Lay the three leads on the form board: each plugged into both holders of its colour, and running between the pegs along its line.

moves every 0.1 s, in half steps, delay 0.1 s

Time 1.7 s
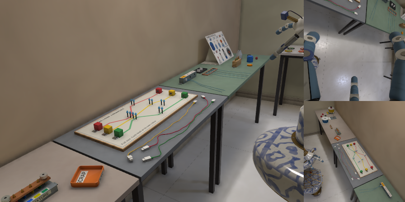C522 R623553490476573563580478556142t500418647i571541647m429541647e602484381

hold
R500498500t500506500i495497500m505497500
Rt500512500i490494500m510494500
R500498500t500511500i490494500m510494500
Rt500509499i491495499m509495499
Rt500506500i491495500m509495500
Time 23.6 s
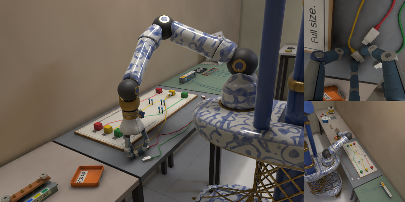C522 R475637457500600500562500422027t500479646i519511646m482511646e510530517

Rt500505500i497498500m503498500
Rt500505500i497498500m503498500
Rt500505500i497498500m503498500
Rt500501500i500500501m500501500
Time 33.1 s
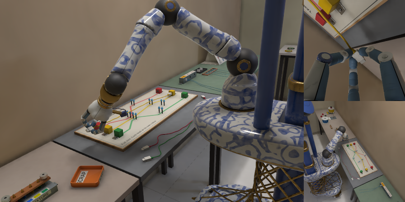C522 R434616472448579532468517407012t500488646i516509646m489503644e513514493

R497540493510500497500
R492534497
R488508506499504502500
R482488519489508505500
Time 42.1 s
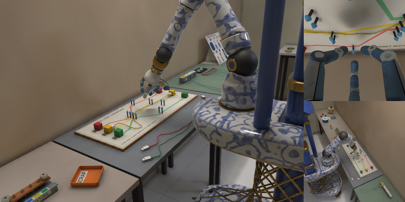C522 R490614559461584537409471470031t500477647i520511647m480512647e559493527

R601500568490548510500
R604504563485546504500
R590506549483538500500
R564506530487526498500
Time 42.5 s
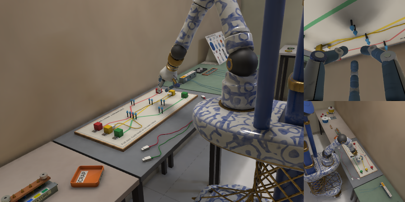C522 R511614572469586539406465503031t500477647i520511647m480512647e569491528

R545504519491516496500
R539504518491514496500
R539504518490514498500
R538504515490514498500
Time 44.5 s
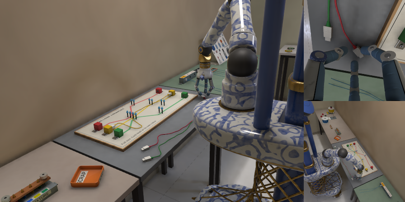C522 R567631593500600500436500577031t500477647i520511647m480512647e595507547

hold
R499510504500498500500
R497522508500496500500
R498524506
R499520502500498500500
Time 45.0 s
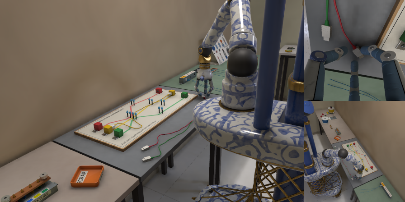C522 R566634594500600500435500576031t500477647i520511647m480512647e595509550

R500516500
R500514500
R500510500
hold
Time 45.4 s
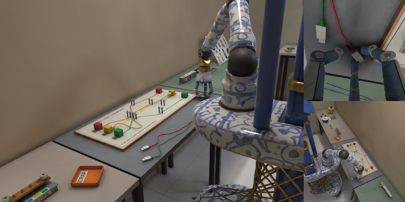C522 R566637594500600500435500576031t500477647i520511647m480512647e594511551

Ri500501500
Rt500503500i497499500m503498500
Rt500505500i496498500m504497500
Rt500505500i496498500m504497500
Rt500505500i496498500m505497500
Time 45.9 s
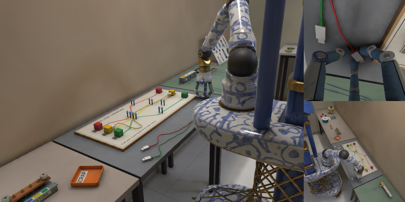C522 R567637594500600500435500576024t500480647i517510646m482510647e594511551

Rt500505500i496498500m505497500
Rt500505500i496498500m505497500
Rt500506500i500501500m500500499
Rt500503499i495498498m504498498
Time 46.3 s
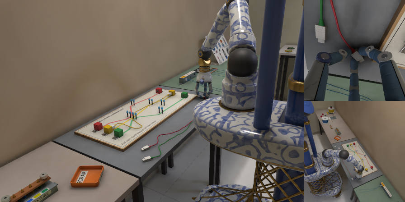C522 R566637594500600500435500576018t500485647i516509647m485508647e594511551

Rt500506496i490495495m510495495
Rt500509495i485491492m515492493
Rt500509495i485491492m514494493
Ri486491493m512497495
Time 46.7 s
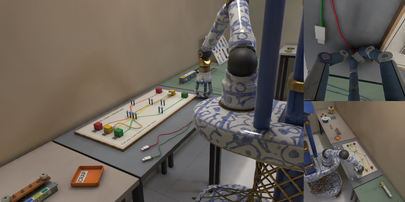C522 R566637594500600500435500576012t500488646i516509646m489503645e594511551

Rm509501496
Rm509502496
Rm510502496
R500498500t500508496i485491493m511497495
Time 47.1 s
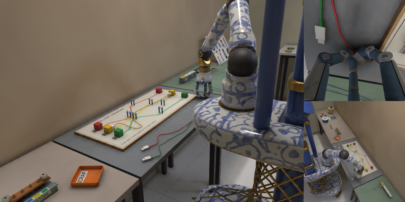C522 R566637594500600500435500576012t500489645i516509646m489503644e594511551

R500482500e509492491
R497460500
R487436501499502504500
R470424501499506509500
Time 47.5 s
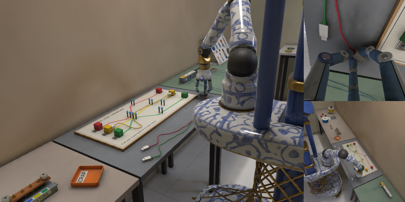C522 R565630594499600500435499576011t500489645i516509647m489503644e596507547

R444430500497510518500
R420442500497516525500
R407450501495518528500
R404454501495518531500
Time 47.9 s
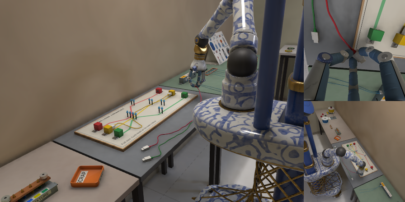C522 R550616594484599499444492582011t500489645i516509647m489503644e597503543

R404456501495518531500e513504502
R404454501495518531500
R402454500497518532500
R402456500497518532500
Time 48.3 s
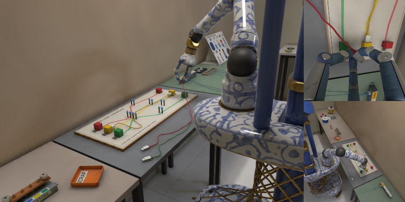C522 R529607594463593499457484589011t500489645i516509647m489503644e597503543

R402456500495518531500
R401458502495520531500
R399464505495522528500
R402474507493526520500
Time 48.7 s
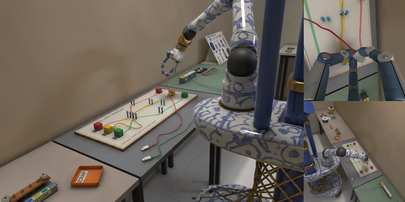C522 R509598594446584502474480595011t500489645i516509647m489503644e595504545

R419494511493528507500
R440512516492528494500
R463528518490526483500
R481538521490524476500
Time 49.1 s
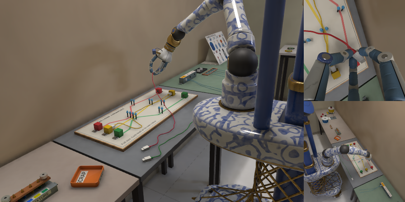C522 R495599597449586507492488599011t500489645i516509647m489503644e580504546

R491544520491524471500
R495548521490522469500
R495548521490522469500
R495548521490522469500
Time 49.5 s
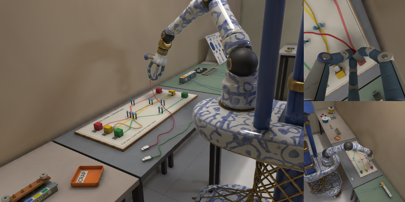C522 R494610601469595506506496600011t500489645i516509647m489503644e563508548

R496548519490522469500
R496548519489520470500
R497546518490516476500
R498544513494512481500
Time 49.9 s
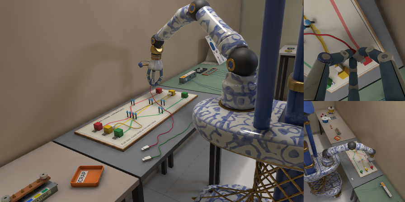C522 R494620605489599501520501598011t500489645i516509647m489503644e550520551

R500542510498508489500
R503542510499504494500e490536515
R504538508500502497500e497530515
R503532507
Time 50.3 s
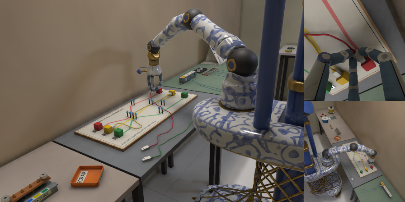C522 R495629607495600499524502597011t500489645i516509647m489503644e546528554

R500518503
R502506501502500501500
hold
hold
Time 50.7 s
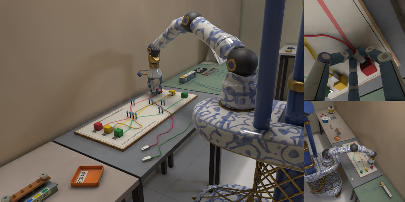C522 R495631608495600500524501597011t500489645i516509647m489503644e546529554

R501502498
R503504500499500502500
R506502502
R505500506
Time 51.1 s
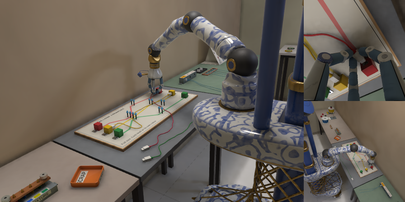C522 R495632608495600500524502597011t500489645i516509647m489503644e546529555

R505500506
R505500506
R507500507
R506500509
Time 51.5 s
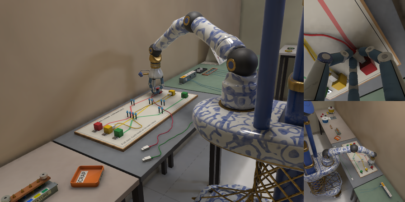C522 R497632609494600500524502597011t500489645i516509647m489503644e547530555

R506500509
R506498509
hold
hold
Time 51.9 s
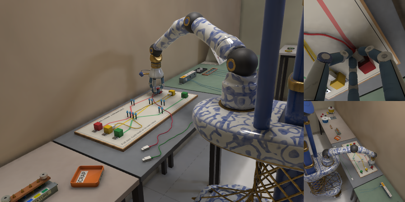C522 R497632610494600499524502597012t500487646i516508647m490502644e547530556

Ri484494492m509499495
hold
R504498505t500511494i482492491m511498494
R506498509t500513493i480491489m514497493
R511498512
R513500516i479491489
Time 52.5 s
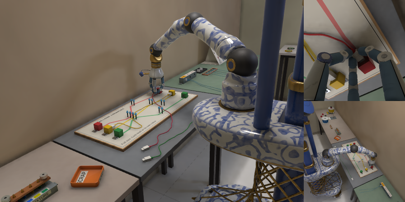C522 R497632610494600499524502597011t500488646i516508647m490501644e548531556

R515500520
R516498523
R515498520
hold
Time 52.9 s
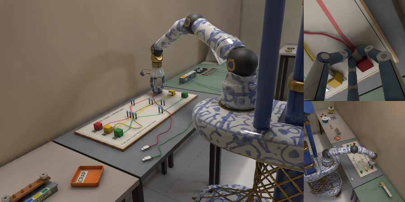C522 R498632612494600499524503597012t500485646i516506646m490499643e548532557

Ri479492488m514499492
R509500509
R503500502
R501500496
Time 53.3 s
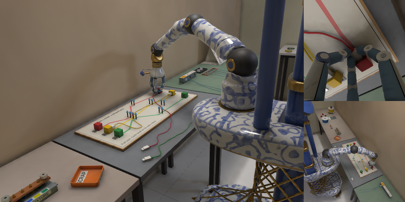C522 R498632612494600499524503597012t500485646i516505646m491498643e548531557

R497500493
R496500492
R496498492t500512494i480489488m514497491
Rt500509496i483490490m512498493
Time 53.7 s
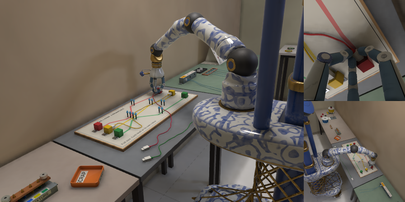C522 R498632611494600500524502597010t500489645i516509647m491500643e548530556

Rt500506497i485489491m511499495
Rt500507497i483487490m512498494
R498500496t500508496i480485487m514497492
Rt500507496i484488490m512497493
R500500497t500502499i494496497m504499498
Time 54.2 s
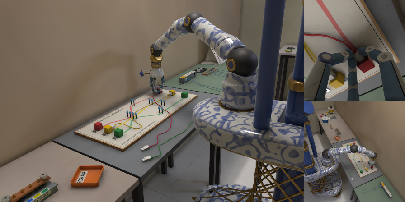C522 R498632611495600500524501597010t500489645i516509647m491500643e547530556

Rt500499500i501500500m499500500
R498498499t500498500i501500500m499501500
Rt500498500i501500500m498501500
R500500500t500497500i501501500m498502500
Rt500492501i504502500m494505501
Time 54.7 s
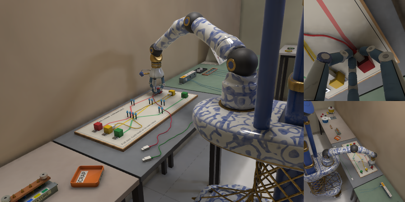C522 R497632611495600500524502597015t500487645i518511647m488501643e547530556

Rt500492501i504502499m493507502
Rt500494501i502501499m494507502
Ri499499500m497505502
R501488498500496500500t500498500m498503501
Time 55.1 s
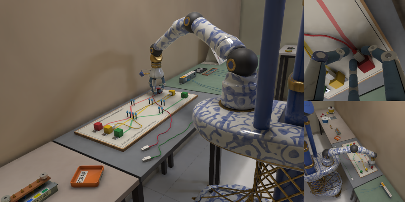C522 R498632611494600500524502597028t500479646i521512647m482508645e547530556

R500470497500490500500m499503501
R497454490503484500500t500498500i500500499m498503501
R495448479506476502500m498503501
R488454462514468505500i501500500
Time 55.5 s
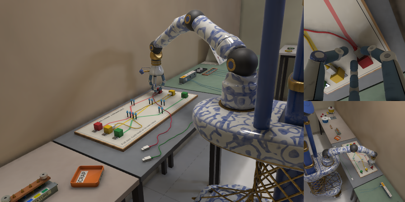C522 R497625609494600501516500599030t500477646i520511646m480511646e549524553

R481470443521462508500m499500500
R475482424529458511500m500499500
R473486413534454511500
R473486410535450512500m501500500
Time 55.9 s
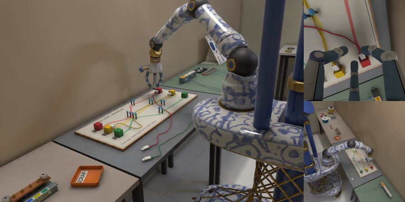C522 R493619597486598516488483598032t500476646i521511647m479512647e551507541

R471486409535448512500
R471486409534450514500
R472488407532450513500
R472490404531450512500
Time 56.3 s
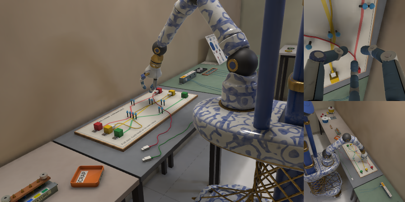C522 R487616579468589532458457580032t500476646i521511647m480512647e546496523

R474490401529448508500
R477490396528446505500
R481492394526442501500e471492409
R485496389522442496500e487492428
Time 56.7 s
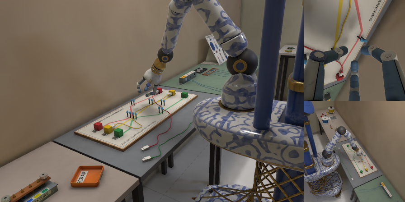C522 R482614558450580534436440548031t500476646i521511647m480512647e537493502

R488500384520442489500
R494504383516442484500
R498506381512442479500
R502508382508442474500
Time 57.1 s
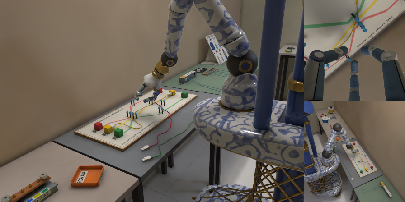C522 R480614533445580522419442509031t500476646i521511647m480512647e539490491

R506510380507444469500
R507510393505452469500
R507510417502464472500
R505508440501472478500
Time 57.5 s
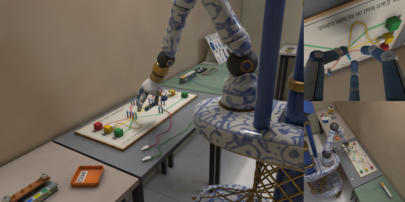C522 R482616510457590508412460474031t500476646i521511647m480512647e545487491

R503508446501476481500
R504508439502474480500
R508512415502464472500
R510514395502456465500
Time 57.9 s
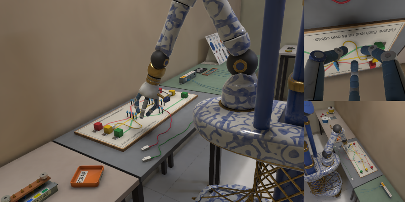C522 R484618497470595503414474457031t500476646i521511647m480512647e545489504

R510516385502452462500
R510522392502452465500
R506538414502454472500
R502550438503458482500
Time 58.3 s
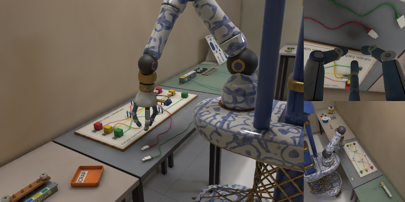C522 R487622474494600500430496429031t500476646i521511647m480512647e531499507

R500550461501468491500
R501536481500478497500
R500518493
hold
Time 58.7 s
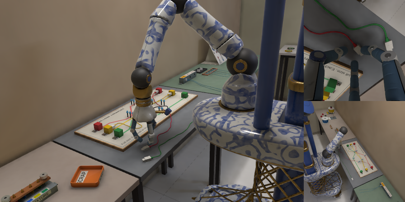C522 R487631467501600500446500416031t500476646i521511647m480512647e523506506

R500500500
hold
R500504500
R500514500500496500500
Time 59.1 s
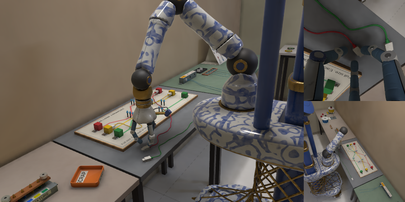C522 R487631467500600500446500416031t500476646i521511647m480512647e523506505

R498522499500494500500
R498522499
R500518500
R500516500
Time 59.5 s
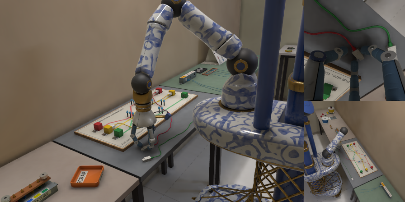C522 R487636467500600500448500414031t500476646i521511647m480512647e520508505

R500514500
hold
hold
Ri500501500
Rt500503500i496499500m503498500
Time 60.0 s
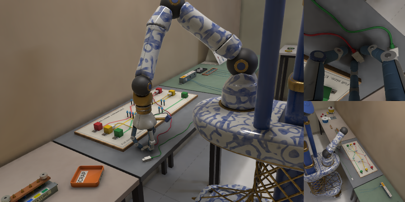C522 R487637466500600500448500414031t500476646i521511646m480511646e519509504

Rt500504500m504498500
Rt500504500m504498500
R502504501t500504500i496498500m504498500
Rt500504500i496498500m504498500
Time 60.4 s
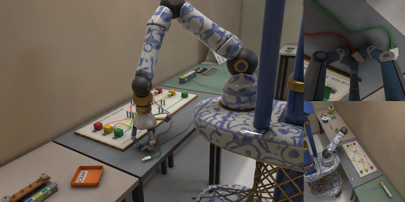C522 R487637466500600500448500414023t500481646i517510646m483510646e519509504

Rt500504500m504498500
Rt500504500i501501500m500501500
Rt500505500m500501500
Rt500501499i497499499m503498499
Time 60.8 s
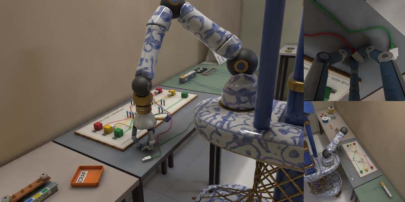C522 R487637467500600500448500414020t500486647i517510646m484510647e519509504

Rt500504498i491494497m508494497
Rt500507496i486491493m513491493
Rt500509495i485491492m513493493
Ri487492494m511497495
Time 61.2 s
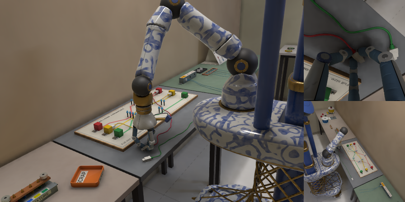C522 R487637466500600500448500414012t500488645i515509646m488503644e519509504

Rm509502497
Rt500507497
Ri487491493m509502497
Ri486492493m510497495
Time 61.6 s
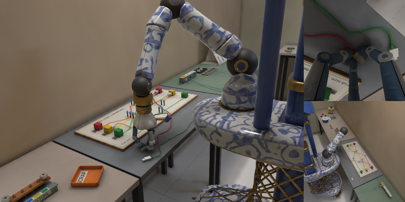C522 R487637466500600499448500414012t500488645i515509646m489504644e519509504

R500496500
R502476501502498501500
R505450503500496503500
R513420509495490507500
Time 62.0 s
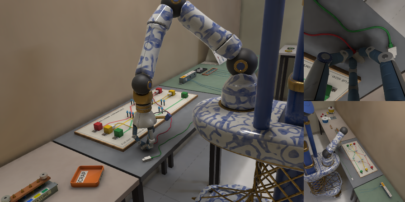C522 R488632467499600500450500414012t500488645i515510646m489503644e523506505

R524404514491482509500
R534398521486476512500
R540400523484470516500e626440550
R542406527484470516500
